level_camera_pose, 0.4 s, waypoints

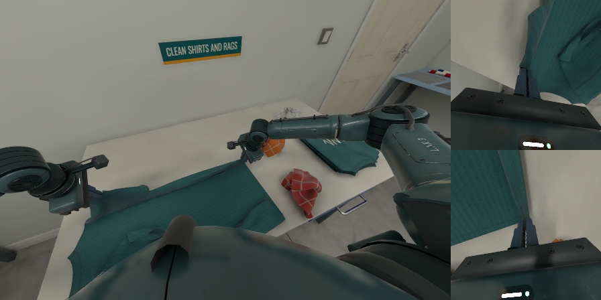R 82 505 441, -14 95 27, -43 -30 85, 4. L -374 403 208, -13 96 27, 42 30 -86, 2. Base. Head -14 46. Camera 1377, 0 72 70, 100 0 0
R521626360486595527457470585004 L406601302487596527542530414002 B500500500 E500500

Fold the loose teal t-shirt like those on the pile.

R521626360485595527457469585000 L407601301487596527542530414000
